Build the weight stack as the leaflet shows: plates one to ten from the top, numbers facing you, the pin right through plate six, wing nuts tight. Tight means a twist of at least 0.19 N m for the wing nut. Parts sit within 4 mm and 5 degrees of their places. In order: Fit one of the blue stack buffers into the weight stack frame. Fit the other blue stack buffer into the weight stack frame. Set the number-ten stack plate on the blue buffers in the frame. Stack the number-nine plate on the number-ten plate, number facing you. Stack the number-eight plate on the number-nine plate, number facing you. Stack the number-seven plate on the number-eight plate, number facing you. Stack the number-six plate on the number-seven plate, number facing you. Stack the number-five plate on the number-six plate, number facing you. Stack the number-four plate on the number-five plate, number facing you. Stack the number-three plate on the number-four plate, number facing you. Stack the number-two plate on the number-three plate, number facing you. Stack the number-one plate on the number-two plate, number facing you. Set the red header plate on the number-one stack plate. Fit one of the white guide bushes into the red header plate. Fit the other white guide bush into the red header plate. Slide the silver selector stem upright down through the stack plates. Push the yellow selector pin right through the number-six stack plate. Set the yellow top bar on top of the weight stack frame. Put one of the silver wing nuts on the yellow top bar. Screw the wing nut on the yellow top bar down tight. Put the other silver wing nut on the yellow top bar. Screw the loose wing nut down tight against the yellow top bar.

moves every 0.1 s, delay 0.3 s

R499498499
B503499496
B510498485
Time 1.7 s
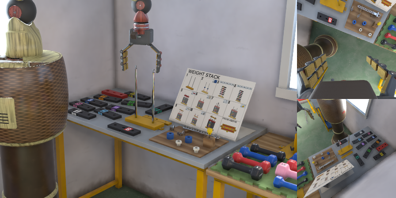C518 R496622707499600500595501468132e428474715

R499499500 B520495469
B530492454
B537489443
B541488437
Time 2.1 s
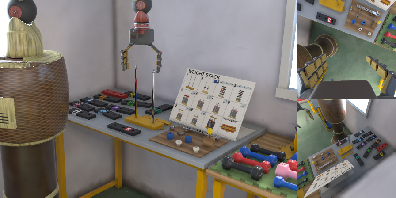C518 R497622705499600500594501465132e429474716

B542488435
B540488437
B536490444
B529492455
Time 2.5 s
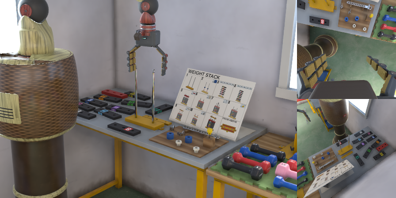C518 R504622698499600500587501451132e437474718

B520495469
B509497485
hold
hold
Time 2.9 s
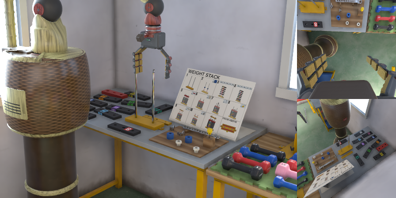C518 R508622690499600501579501438132e445474720

hold
hold
hold
hold
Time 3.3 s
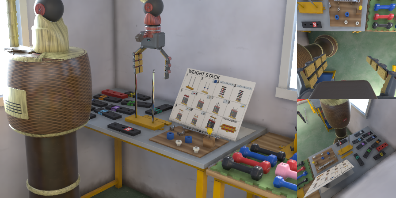C518 R507622688500600501578501437132e446474719

hold
hold
R502498510501499499460
R507497523503498498460
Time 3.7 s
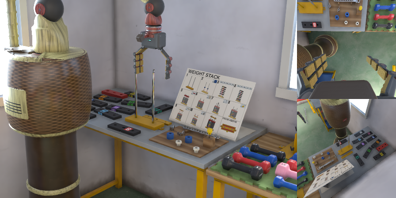C518 R508622689499600500578501437132e447474720

R513496540505495496460
R518495552508493494500
R521495560512490492500
R522495563516488490500
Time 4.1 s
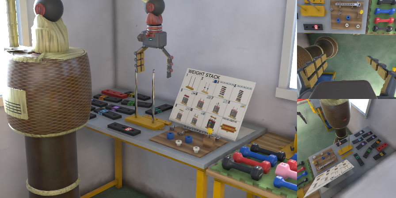C518 R510622694501600503579501439132e447474721

R522495563521485488500
R523495562523484488460
R522494560520486490460
R521494557515490493460
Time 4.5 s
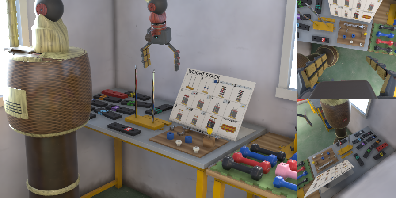C518 R519620719510598519587501451128e447473727

R516495546510494496460
R510496532506497498460
R504497515504499498461
R500497504
